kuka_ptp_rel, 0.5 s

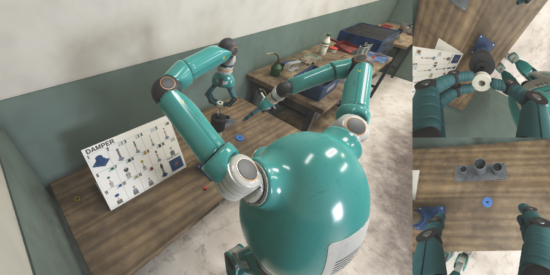R joints 127 80 -118 128 -110 45 -22, 487 -208 245, 49 15 -86, 26 -97 -2, 126, tips 0 -75 146, 12 74 147, -12 74 147. L joints 123 49 -73 93 -65 102 -63, 426 61 409, -1 5 -100, -73 -68 -2, 23, tips 0 22 129, 12 -18 131, -12 -17 131. Torso joints 463. Base. Camera -243 507 921, 65 -38 -66, -47 -88 5

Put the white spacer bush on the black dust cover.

R: PTP_REL {A1 -0.03, A2 0.01, A3 -0.02, A4 -0.05, A5 0.03, A6 -0.05, A7 -0.07}
L: PTP_REL {A1 -2.74, A2 0.15, A3 -0.80, A4 3.00, A5 -2.17, A6 -2.75, A7 1.19}
L: GRIP(8.0)
L: SET_middle({middle_x 0.0, middle_y 1.0, middle_z -0.3})
